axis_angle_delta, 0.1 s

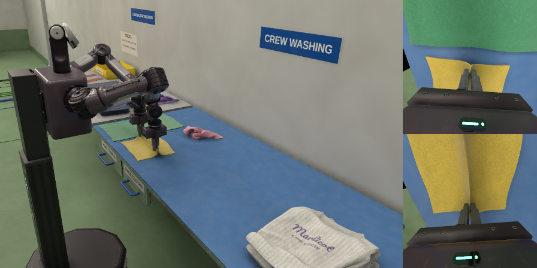R 436 -124 860, 0 0 -100, 100 -8 0, 5. L 453 86 860, 0 0 -100, 100 -8 0, 6. Base. Camera -292 -1575 1629, 53 75 -39, 82 -57 2

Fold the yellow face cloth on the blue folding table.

right position: 0.2 -0.2 2.7; rotation: 0.05 0.56 0.83 0.6; gripper: 0.4
left position: 0.1 0.0 2.6; rotation: 0.10 0.85 0.51 0.8; gripper: 0.7
base: 0.0 0.0 0.0
